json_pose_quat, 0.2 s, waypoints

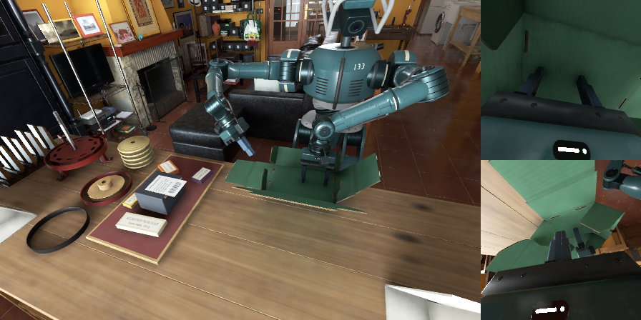R 483 -264 961, 10 62 -78, -99 15 -1, 0. L 466 -28 866, 11 0 -99, 2 -100 0, 66. Base. Camera 1153 -19 1450, -74 -32 -59, -35 93 -6
{"right": {"position": [0.483, -0.264, 0.961], "rotation": [0.254, -0.616, 0.714, 0.214], "gripper": 0.000}, "left": {"position": [0.466, -0.028, 0.866], "rotation": [0.000, -0.999, -0.010, -0.053], "gripper": 0.066}, "base": [0.000, 0.000, 0.000]}

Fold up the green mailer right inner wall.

{"right": {"position": [0.455, -0.329, 0.942], "rotation": [0.235, -0.669, 0.671, 0.219]}, "left": {"position": [0.465, -0.029, 0.853], "rotation": [-0.001, -0.999, -0.010, -0.050]}}
